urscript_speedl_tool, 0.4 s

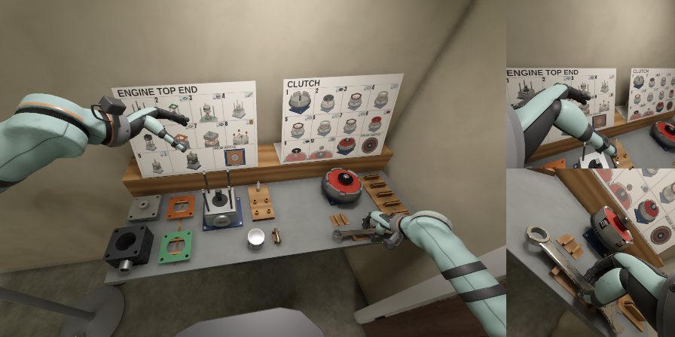R 393 602 304, 0 100 -3, -14 3 99, 15, tips 13 25 104, 20 52 105, 6 52 105. L -153 252 356, 76 62 17, 18 4 -98, 81, tips 13 10 103, 18 -89 104, 3 -89 105. Base. Camera 1447, 1 71 70, 100 -1 0

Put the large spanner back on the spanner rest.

speedl(in_tool([0.000, 0.000, 0.009, 0.00, 0.00, 0.00]), a=5) # right
rq_move(193) # right
set_thumb([-0.003, -0.043, 0.011]) # right
set_index([0.003, 0.023, 0.005]) # right
set_middle([0.002, 0.021, 0.006]) # right
speedl(in_tool([0.000, 0.000, 0.000, 0.00, 0.00, 0.00]), a=5) # left
rq_move(0) # left
set_thumb([0.000, 0.000, 0.000]) # left
set_index([0.000, 0.000, 0.000]) # left
set_middle([0.000, 0.000, 0.000]) # left
set_base([0.000, 0.000, 0.000])
